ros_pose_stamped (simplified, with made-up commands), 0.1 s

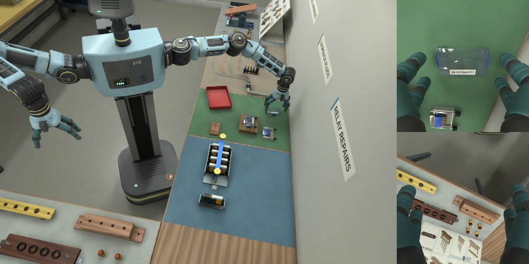R 369 -291 331, 0 0 -100, 0 100 0, 112, tips 19 -66 131, 19 66 131, -19 66 131, -19 -66 131. L 225 744 47, 0 0 -100, 36 93 0, 90, tips 18 53 131, 19 -53 131, -19 -53 131, -19 53 131. Base. Camera 1021 -18 1051, -58 22 -78, 31 95 4
right_pose: {position: {x: 0.3690, y: -0.2908, z: 0.3306}, orientation: {x: -0.001, y: -1.000, z: 0.000, w: 0.001}}
right_gripper: {position: 0.1117}
right_thumb: {thumb_x: 0.0186, thumb_y: -0.0659, thumb_z: 0.1312}
right_index: {index_x: 0.0186, index_y: 0.0657, index_z: 0.1312}
right_middle: {middle_x: -0.0186, middle_y: 0.0657, middle_z: 0.1312}
right_ring: {ring_x: -0.0186, ring_y: -0.0657, ring_z: 0.1312}
left_pose: {position: {x: 0.2250, y: 0.7438, z: 0.0472}, orientation: {x: -0.183, y: -0.983, z: 0.001, w: 0.001}}
left_gripper: {position: 0.0897}
left_thumb: {thumb_x: 0.0185, thumb_y: 0.0528, thumb_z: 0.1313}
left_index: {index_x: 0.0186, index_y: -0.0531, index_z: 0.1314}
left_middle: {middle_x: -0.0186, middle_y: -0.0532, middle_z: 0.1312}
left_ring: {ring_x: -0.0186, ring_y: 0.0532, ring_z: 0.1313}
base: {forward: 0.0000, left: 0.0000, turn_left: 0.000}

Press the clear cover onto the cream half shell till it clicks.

right_pose: {position: {x: 0.3690, y: -0.2908, z: 0.3305}, orientation: {x: -0.001, y: -1.000, z: 0.000, w: 0.000}}
left_pose: {position: {x: 0.2253, y: 0.7439, z: 0.0430}, orientation: {x: -0.182, y: -0.983, z: 0.001, w: 0.002}}
left_gripper: {position: 0.0906}
left_thumb: {thumb_x: 0.0185, thumb_y: 0.0531, thumb_z: 0.1312}
left_index: {index_x: 0.0186, index_y: -0.0534, index_z: 0.1313}
left_middle: {middle_x: -0.0186, middle_y: -0.0530, middle_z: 0.1311}
left_ring: {ring_x: -0.0186, ring_y: 0.0536, ring_z: 0.1312}
base: {forward: 0.0000, left: -0.0001, turn_left: 0.000}
